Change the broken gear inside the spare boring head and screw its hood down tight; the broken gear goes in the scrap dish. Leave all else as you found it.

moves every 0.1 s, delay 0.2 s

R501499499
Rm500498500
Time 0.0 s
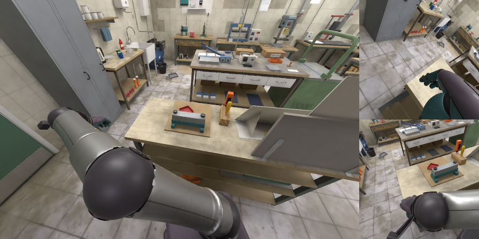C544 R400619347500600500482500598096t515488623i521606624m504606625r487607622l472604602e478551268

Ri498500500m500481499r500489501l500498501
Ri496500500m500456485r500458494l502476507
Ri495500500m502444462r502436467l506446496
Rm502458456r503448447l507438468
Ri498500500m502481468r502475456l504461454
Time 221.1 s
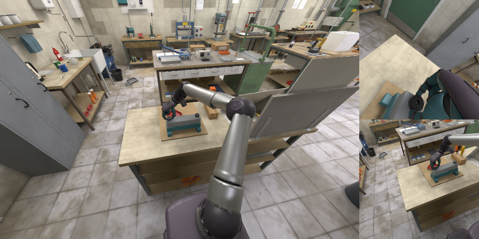C544 R482640399501600500400501495016t515524624i516566625m506544566r490540559l479540554e556571334

R501500499501565501500t502513497i501489497r499501498
R501500500501557501500t503514497i501488497m500500498
R502499500501551500500t504515496i502486496l500501499
R502499500501548500500t503514497r500501499e431476466
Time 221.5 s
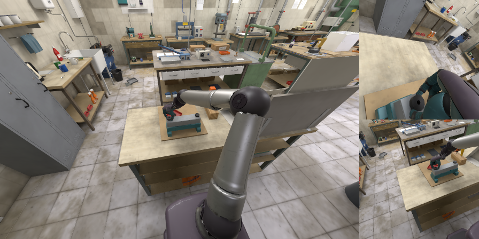C544 R482641399501600499426501567016t514525624i515566625m506545564r490541557l478541552e549552318

R501499499501546500500e434485470
R501499499501545500500r500501499
R501499499501548499500
R501499499501553499500
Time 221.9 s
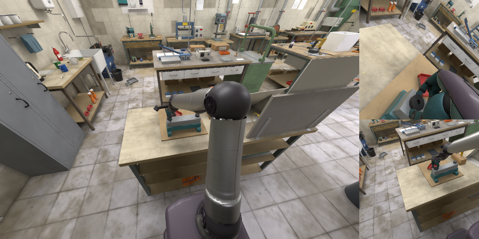C544 R483641399499600499471501596015t515525624i516566625m506545563r490542556l478542551e528543307

R501498499501558498500e437513489
R501498499501564498500
R502498499500570498500
R501499499500573498500
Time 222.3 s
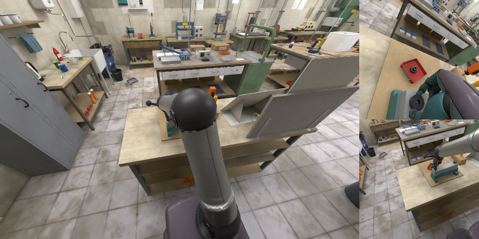C544 R483641399498600499529501596015t515525624i516566625m506545563r490543556l478542551e508543300

R501499498500575498500
R500499498500575498500
R500499497499572498500
R500499497499561499500
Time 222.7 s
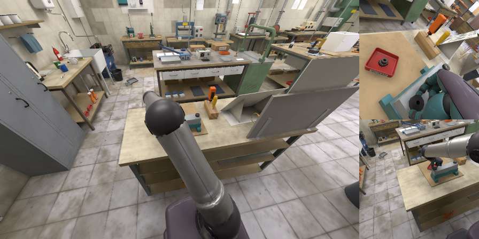C544 R484641400498600501589501545016t515524624i516565625m506545563r490543556l478542551e491553305

R500499497499547499500
R500499497499532500500
R500499498499519500500t503511498i501491498
R500499498499507500500t500503499i500497499
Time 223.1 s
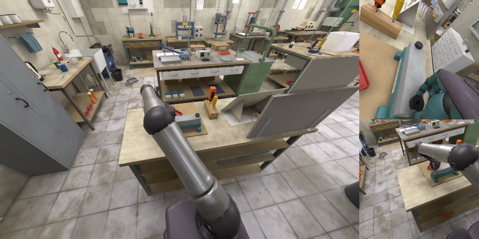C544 R484641399500600501598500481016t514524624i516566625m506545563r490543556l478542551e485569318

R500499498499497500500t500499500i500501500
R500497498499485500500t499496500i500503500
R500495499499472500500t499495500i500505500m500500501r500500501
R501494499500455500500t500495500i500507500m500499505r500497503l500500503
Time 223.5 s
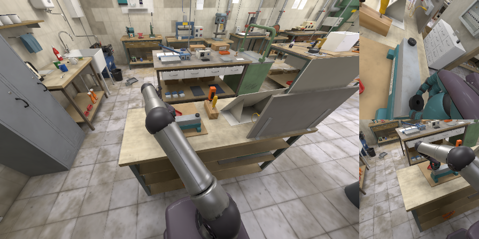C544 R484641399500600501596500473018t514523624i515567625m506545563r490543556l478542551e485572321

R501494500500440500500t501498500i500505500m500500506r500498506l501498505
R501494499501431500500m500500506l501497505
R501495499501426499500m500500506r500500503l501498504e536449459
R500495498501425499500m500499505r500500502l500500503
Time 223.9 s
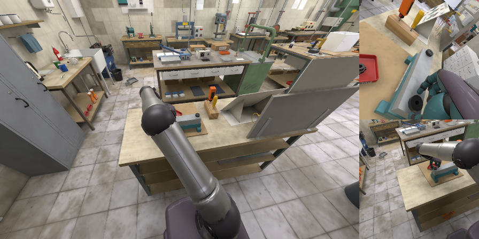C544 R484639399499600500598501522025t514519624i516574625m506544568r490540560l478541555e486563312

R500496498501425500500r500500502l500500502
R499496498501429500500m500500502r500500502l500500502
R500497498501433500500r500500502
R500497499501439500500r500500502
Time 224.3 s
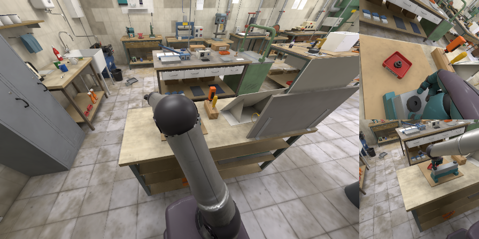C544 R483638399500600499550501587025t515519624i516574625m506543573r490540563l478540558e498547301

R501498499501446501500r500500502
R501497500501451501500
R501497500501453501500
R501498500501452501500
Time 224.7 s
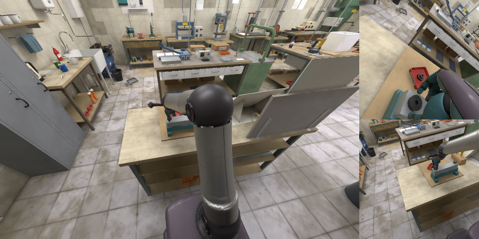C544 R483638399501600498485502599025t515519624i516574625m506544574r490540566l478539559e516541301

R502498500501451502500
R502498500500447502500e577536541
R502497500500439502500
R502498501500432502500
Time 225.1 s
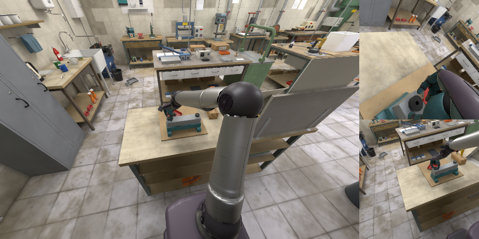C544 R482639399502600499437502577025t515519624i516574625m506544574r490540566l478539559e537544310

R503499501500428503500
R503501500499426503500
R503502499499425502500
R502504499499430501500
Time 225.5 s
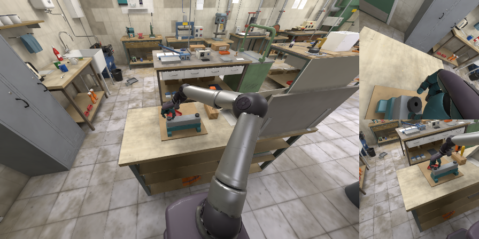C544 R482639399502600501401502514025t515519624i516574625m506544574r490540566l478539559e556561325

R502505499499442501500
R502505498498457500500t500505500i499496500
R502503498498472500500
R502501498499484499500t500505500i500496500
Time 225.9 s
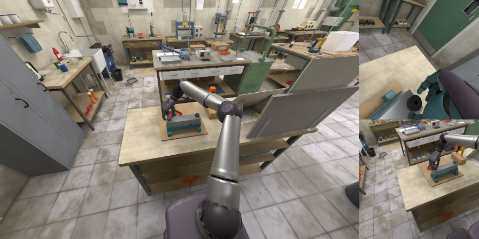C544 R482640399500600501417500444025t515519624i516574625m506544574r490540566l478539559e551580340

Rt500504500i500495500
R501500499500497500500t500504500i500495500
Rt500499500i500495500
Ri500495500
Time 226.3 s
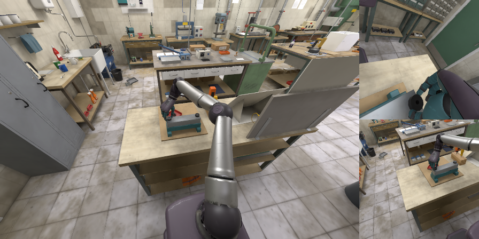C544 R483640398500600500429500429017t515524625i515569625m506544574r490540566l478539559e544585344

Rt500503499i500498499
Rt501510498i501493498m500500498r500500498l500500499
R501499499500502500500t501515497i502488497m500500497r500500497l501500497
R501499499500506500500t501515496i502487496
R501499499500515500500i502487496m500500497r500500497
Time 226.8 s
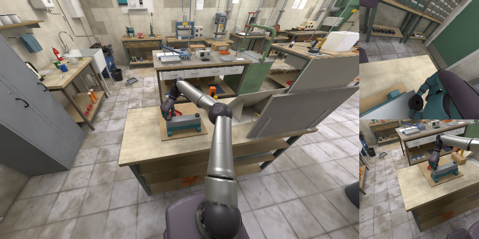C544 R483640399500600500430500429015t515525624i515566625m506544573r490540565l478539559e544585345

R501499499500525500500t501515497m500500497r500500497l501500498
R501499499500542500500t502515497m500500497l500500498
R501499499500557500500m500500497r500500497l500500498
R501499499500568500500i501487496m500500497l500500498
